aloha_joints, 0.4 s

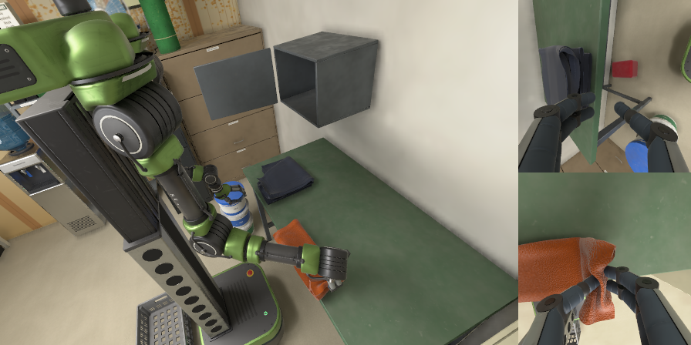R joints 37 -2 88 31 -101 52, 403 -394 103, 14 -11 -98, -1 -99 11, 4, tips 0 -14 144, 12 5 146, -12 7 147. L joints -11 -41 105 -1 -60 11, 261 206 66, 70 0 -72, -72 0 -70, 27, tips 0 22 146, 12 -21 147, -12 -21 146. Torso joints 824. Base. Camera 170 -711 935, 18 76 -63, 91 -37 -18
[-0.192, -0.710, 1.836, -0.016, -1.056, 0.200, 0.21, 0.000, 0.022, 0.146, 0.012, -0.021, 0.147, -0.012, -0.021, 0.146, 0.647, -0.033, 1.541, 0.548, -1.769, 0.911, 0.03, 0.000, -0.014, 0.144, 0.012, 0.005, 0.146, -0.012, 0.007, 0.147, 0.824, 0.000, 0.000, 0.000]

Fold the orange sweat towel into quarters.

[-0.192, -0.709, 1.836, -0.016, -1.055, 0.200, 0.21, 0.000, 0.023, 0.146, 0.012, -0.021, 0.147, -0.012, -0.021, 0.146, 0.642, -0.041, 1.556, 0.550, -1.772, 0.918, 0.00, 0.000, 0.009, 0.132, 0.012, -0.014, 0.136, -0.012, -0.014, 0.136, 0.824, 0.000, 0.000, 0.000]
